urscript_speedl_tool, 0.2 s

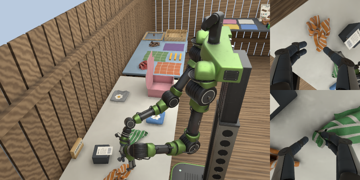R -167 1264 1057, -10 99 3, 49 3 87, 35, tips 0 -27 146, 12 25 147, -12 25 147. L -130 1107 816, -24 97 6, -59 -19 79, 45, tips 0 31 145, 12 -30 146, -12 -30 146. Base. Camera 1299, -4 56 82, 100 7 0

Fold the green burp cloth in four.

speedl(in_tool([0.013, 0.006, -0.113, 0.00, 0.00, 0.00]), a=5) # right
rq_move(176) # right
set_thumb([0.000, -0.007, 0.000]) # right
set_index([0.000, 0.007, 0.000]) # right
set_middle([0.000, 0.009, 0.000]) # right
speedl(in_tool([0.000, 0.000, 0.000, 0.00, 0.00, 0.00]), a=5) # left
rq_move(165) # left
set_thumb([0.000, 0.000, 0.000]) # left
set_index([0.000, 0.000, 0.000]) # left
set_middle([0.000, 0.000, 0.000]) # left
set_base([0.000, 0.000, 0.00])
